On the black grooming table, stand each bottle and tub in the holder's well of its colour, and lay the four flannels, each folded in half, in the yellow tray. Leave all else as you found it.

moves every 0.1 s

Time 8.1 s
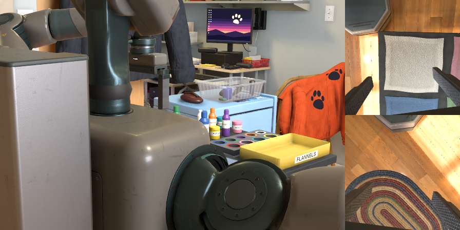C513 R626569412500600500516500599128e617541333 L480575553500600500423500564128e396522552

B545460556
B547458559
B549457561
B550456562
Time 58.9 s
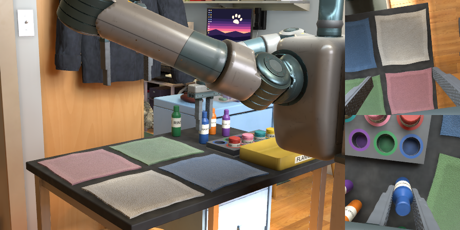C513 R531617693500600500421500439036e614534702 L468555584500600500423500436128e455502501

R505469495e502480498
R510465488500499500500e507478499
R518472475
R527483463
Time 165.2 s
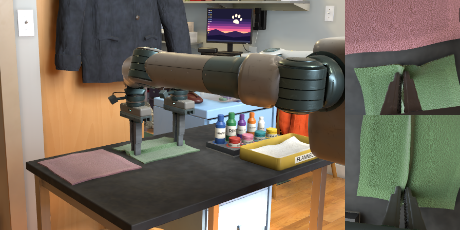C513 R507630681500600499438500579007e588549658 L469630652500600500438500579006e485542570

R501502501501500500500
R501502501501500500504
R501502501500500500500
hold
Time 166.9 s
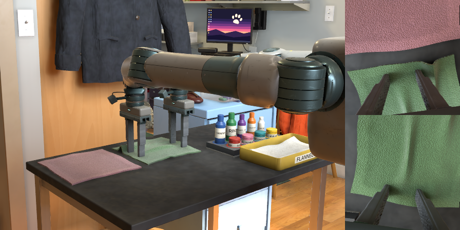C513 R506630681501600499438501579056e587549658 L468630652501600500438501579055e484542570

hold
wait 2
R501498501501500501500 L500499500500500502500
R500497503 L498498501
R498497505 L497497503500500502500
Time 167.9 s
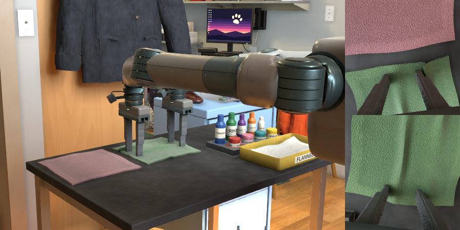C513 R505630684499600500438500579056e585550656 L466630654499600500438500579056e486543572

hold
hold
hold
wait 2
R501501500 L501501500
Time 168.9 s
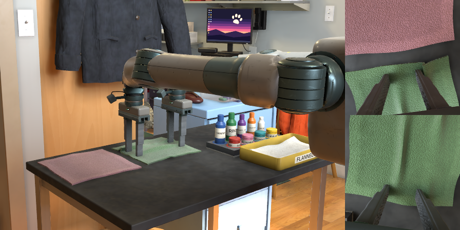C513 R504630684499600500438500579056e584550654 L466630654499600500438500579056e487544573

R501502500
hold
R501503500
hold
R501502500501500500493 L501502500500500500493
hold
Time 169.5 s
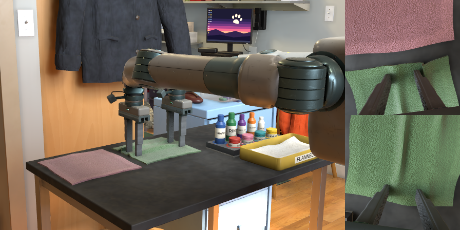C513 R504630684500600500438500579056e584551654 L466630654499600500438500579049e487544573

L501502500500500500493
R501503500500500501504
L501502499500500500493
R501502500
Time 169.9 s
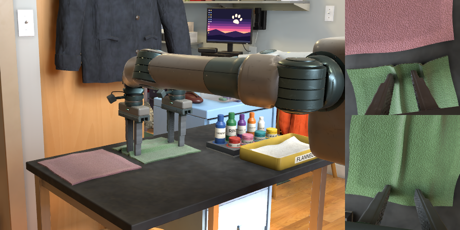C513 R504630684499600500438499579051e584550654 L466630654499600500438500579036e487544573

R502502500500500500504 L501502499500500500493
hold
R502502499501500500504 L501502499500500500493
R502502499501500500504
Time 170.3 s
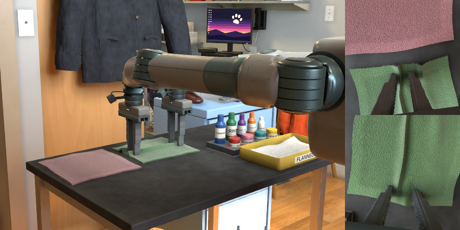C513 R504630685499600500438499579041e584550654 L466630654499600500438499579024e487544573

R502503499500500500504 L501502499500500500493
R502503499500500500504
R501502499500500500504 L501502499500500500493
R501502499500500500504
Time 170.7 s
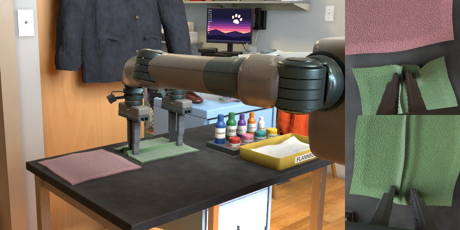C513 R504630684500600501438499579031e584550654 L466630654499600500438499579014e487544573

R501503500500500500504 L501503499500500500495
R502503499500500500504
R502503499500500501504 L501502499500500500496
R502502499500500501504
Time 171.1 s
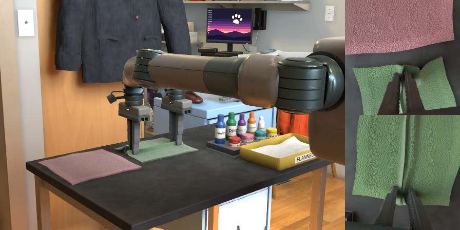C513 R504630684499600500438499579021e584550654 L466630654499600500438499578010e487544573

R502502500500500500504
R501503500500500500504
R501503500500500500504 L501502499500500500496
R502502499500500500504 L501502499500500500504
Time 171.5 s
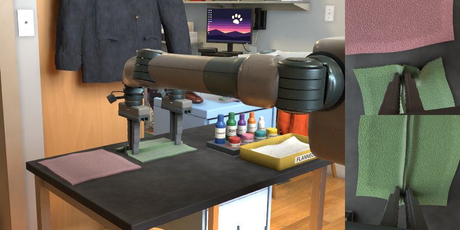C513 R504630685499600500438499579011e584550654 L466630654499600500438499578009e487544573

R502502499500500500504 L501502499500500500504
R502503499
R502503499500500500504
hold
R502502499500500500504
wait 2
R502499499 L501499499
hold
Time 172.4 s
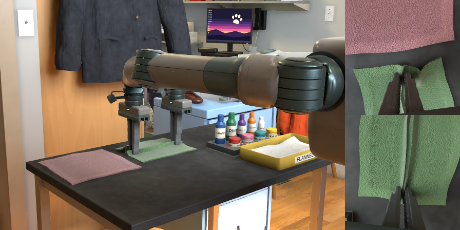C513 R504630684500600500438500579008e584550654 L466630654499600500438500578009e487544573

hold
hold
R502499499 L501499499
hold
hold
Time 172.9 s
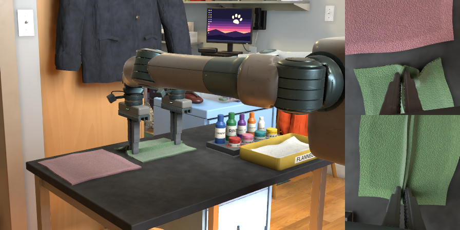C513 R504630684500600500438500579008e584550654 L466629654499600500438500578007e487543573

L502500499500500500504
hold
R502499499500500500516 L501500499500500500518
hold
hold
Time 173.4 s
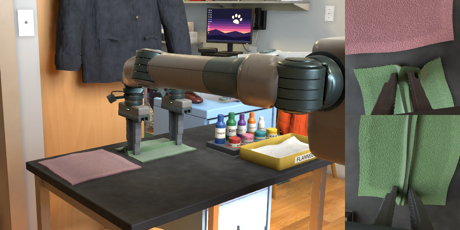C513 R504630685500600500438500579024e584550654 L466630654499600500438500578024e487543573

hold
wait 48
R502493499 L501493499
R503485499500499501497 L502485498500501500497
R504476497 L503476496
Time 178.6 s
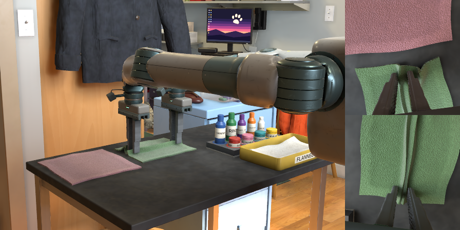C513 R504627684499600500438500578021e584549655 L466627654499600500438500579021e486542572

R508471493 L507471492500501500497
R515476483500500500500 L515476483
R523484474500500500494 L522484472500500500497e481481472
R528494467 L527494464e479483468
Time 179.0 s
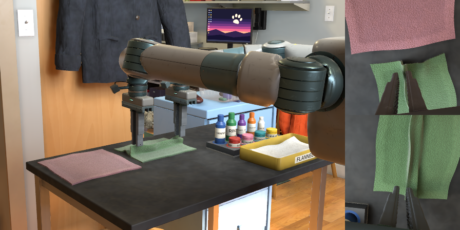C513 R509620679499600501438499578015e592543662 L471620648499600500439499579015e482536566

R529500466 L528500463
R524510473 L523510470
R516519482 L516518480
R509524490 L509523489
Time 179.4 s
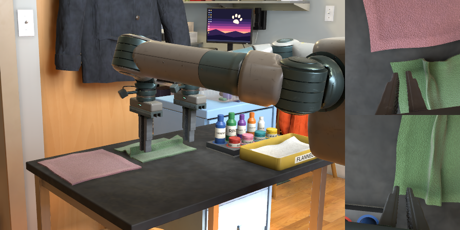C513 R516624670499600501438499578015e601542669 L478624639499600500439499579015e476533556

R504522496 L504522495
R502514498 L502515498
hold
hold
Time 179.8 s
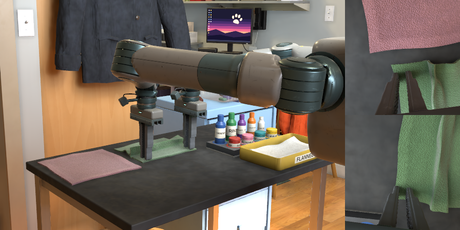C513 R516629670499600500438499578015e601545669 L478629638499600500439500579015e475536556

hold
hold
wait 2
R500499500 L500499500
R499500502 L499500502
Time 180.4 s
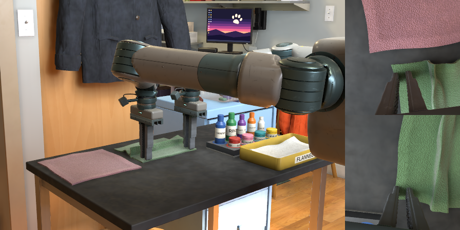C513 R516629670499600500438499578015e601545669 L478629638499600500439500579015e475537556

R499501502 L499501502
R500502502
R500502501 L500501500
R501501500 L501501500500500500497
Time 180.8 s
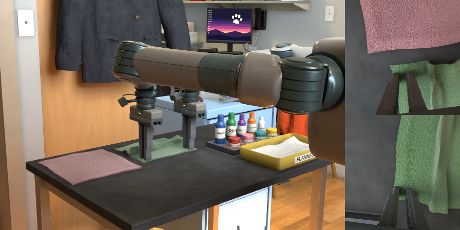C513 R516630670499600500438499578015e600546668 L478630639500600500439500579013e476537557

R501501500500500500497 L501502500
R501501500500500500496
R501501499 L501501499
R502501498500500500503 L502500498
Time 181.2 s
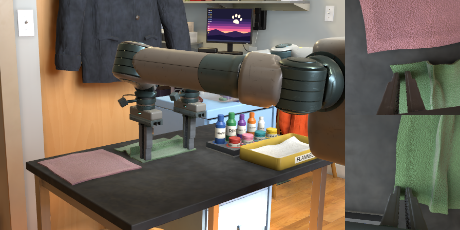C513 R516630670499600500438499578011e600546668 L478630639500600500439500579012e476538557

R504501496 L503501496
R505501494 L505501494
R507501492 L507501492
R509501490 L509501489
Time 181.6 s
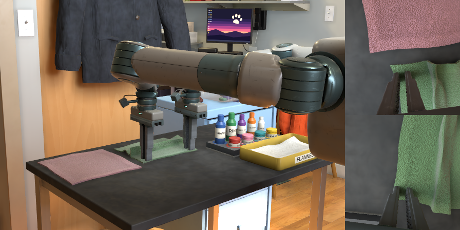C513 R517630669499600501438499578014e601546669 L479630637499600500439499579012e475537556

R511501488 L511501487
R512501486 L512501486
R512501485 L513501485
R513501484 L513501484
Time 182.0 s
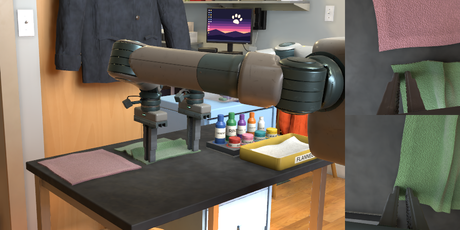C513 R520630665499600501438499578014e604545671 L482630633499600501439499579012e473536552

R513501484 L513501484
R513501483 L513501484
R513501484 L513501484
R513501484 L513501483
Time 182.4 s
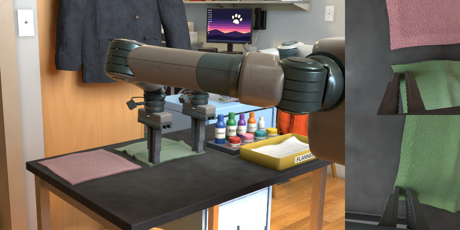C513 R524630661499600501438499578014e607545672 L486630629499600501439499579012e472535549

R514502484 L513501483
R514502484 L513501483
R514501484 L513501484
R514501484 L513501484
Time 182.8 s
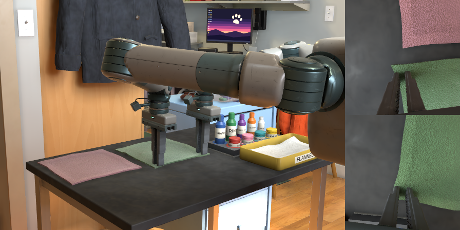C513 R527630656499600501438499578014e609544674 L489630624499600501438499579012e470535545

R513502484 L513501484
R513502484 L514501483
R513501484 L513501484
R513501484 L512501485
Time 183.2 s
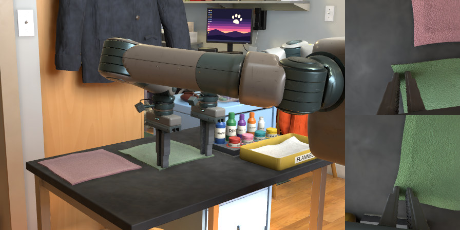C513 R531630651499600501438499578014e611544675 L493630619499600501439499579012e469534542

R511501487 L511501487
R510502489 L509501489
R508501491 L508501490
R507501492 L506501492
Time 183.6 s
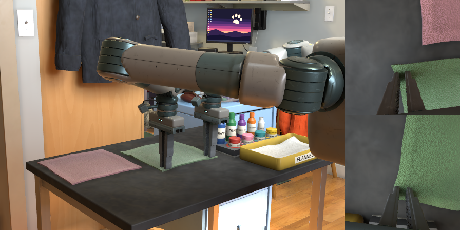C513 R533630648499600501438499578014e613543675 L495630616499600501439499579012e468534540

L505501494
hold
L503501497
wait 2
R503493498 L502493497
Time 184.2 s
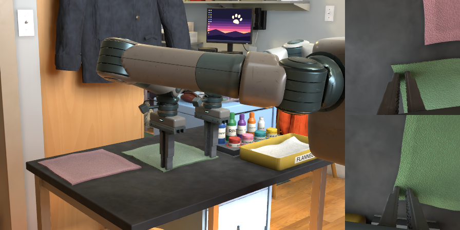C513 R534630647499600501438499578014e613543676 L496630616499600500438499579012e468534540

R502485499500500499505 L502485498499500499506
R498477503499500499500 L498478504
R492474510499500499512 L493475511500499499519
R484481520 L485482522
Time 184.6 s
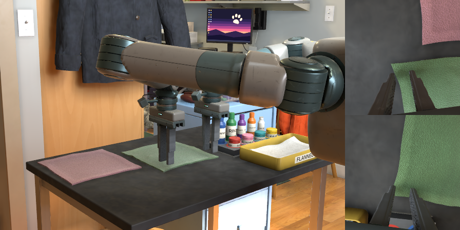C513 R533624648500600500438500578031e613540675 L495624616500600500438500579031e468532540

R477490530500499499512 L478490532500499500512e509500523
R472497536 L473497538500499500500e512504531
R470500537500499500509 L472500540500499500509
R473504534 L474504536500498501500
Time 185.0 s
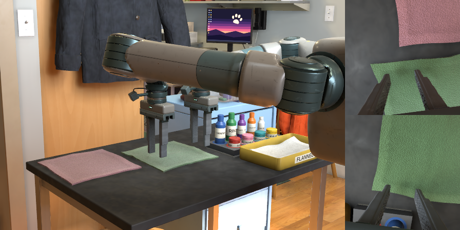C513 R524622660501600499437502578052e607541672 L487622628501600499437501578052e471532548

R477508529501499501500 L478508530
R485514519 L487514519
R493517510501499501500 L494516510
R498513503 L498512503
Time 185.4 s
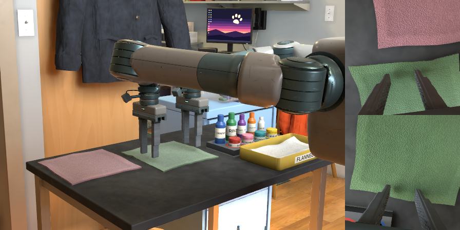C513 R518626667501600499436501577052e602544669 L481626636501600499436501577052e474536555

hold
R501501499
hold
hold
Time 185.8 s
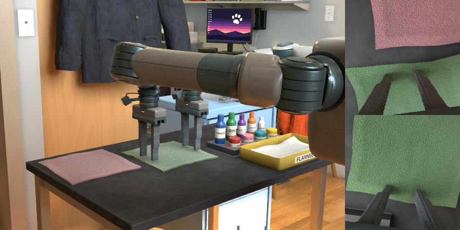C513 R518628667501600500436501577052e602545669 L481628637500600499436501577052e474538555

hold
R501500500 L501500500
R501502500 L501502500
R501504500 L500504501
R501505499 L500504501
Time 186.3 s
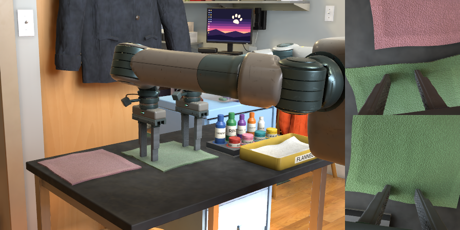C513 R518629668501600500436501577052e602546669 L480629637500600499436501577052e475538555

R501504499 L501503500
R501503499 L501502500
R501503499 L501503499
R501504499
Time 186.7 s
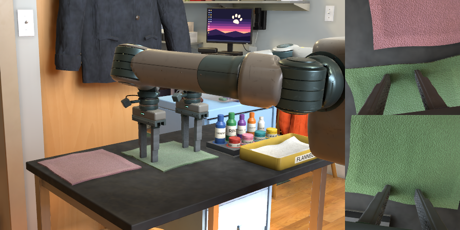C513 R518630668500600500436500577052e602547669 L480630637500600500436500577052e475539555

hold
hold
R501503499500500500493 L501502500500500499493
hold
L501503499500500500493
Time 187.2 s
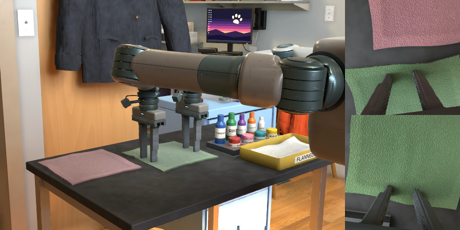C513 R518630668500600500436500577046e602547669 L480630637500600500436500577045e475539555

R501502500500500500493 L501502499500500500500
L501502499500500500493
R501503500500500500493
L501502499499500500493
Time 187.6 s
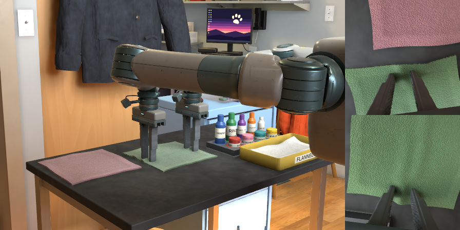C513 R518630668500600500436500577034e602547669 L480630637500600500436500577033e475539555

R501502499500500500493
L501502499500500500493
R501502499500500500493
L501502499500500500493
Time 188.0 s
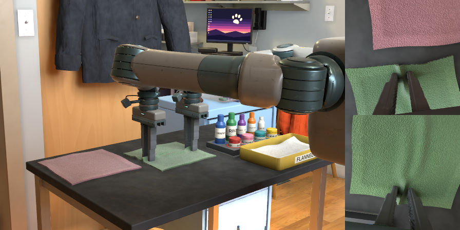C513 R518630668500600500436500577022e602547669 L480630637500600500436500577021e475539555

R501503500500500500493
R501502500 L501502499499500500494
R501502500500500500494
L501502499500500499497
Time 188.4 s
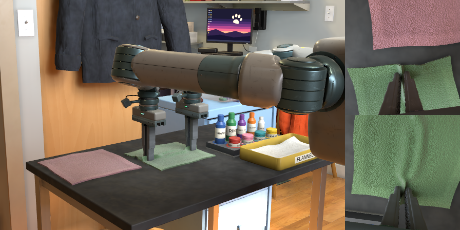C513 R518630668500600500436500577011e602547669 L480630637500600500436500577008e475539555

R501503500500500500496
hold
R501502500500500500497
L501502499500500500497
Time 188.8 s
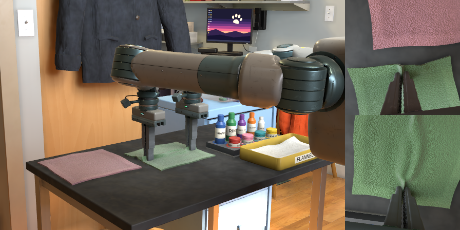C513 R518630668500600500436500577005e602547669 L480630637501600500436500577005e475539555

L501502499499500500504
hold
hold
R502503500500500500504 L502502499500500500500
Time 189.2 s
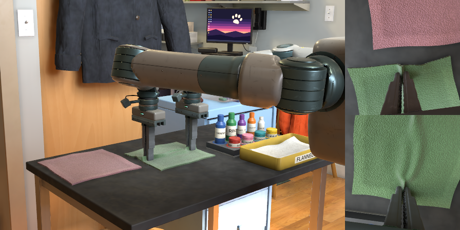C513 R518630668500600500436500577005e602547669 L480630637500600499436501577005e475539555

hold
hold
hold
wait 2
R501497500 L501497499
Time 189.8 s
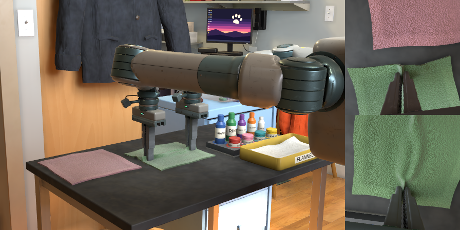C513 R518630667500600500436500577005e602547669 L480630637500600500436500577005e475539555

R501490500 L501490499
R501481500 L501481499
R502472499 L501472499
R502465499 L502466498
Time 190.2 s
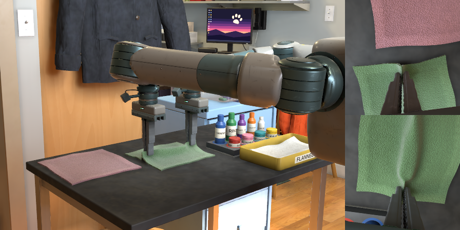C513 R518624668500600500436500577005e602544670 L480624637501600500436501577005e474537554

R502462499 L501462499
R501460500 L501460499500501500500e502479499
R501459500 L501459500
R501458499500501500500 L501459499
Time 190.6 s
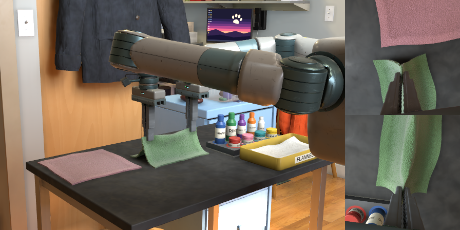C513 R518613668500600500436500577005e603537670 L480612637501600500437500577005e474530553

R502458499 L501459499
R502458499 L502459498
R504459497 L504459497e504479499
R510462491 L510462491
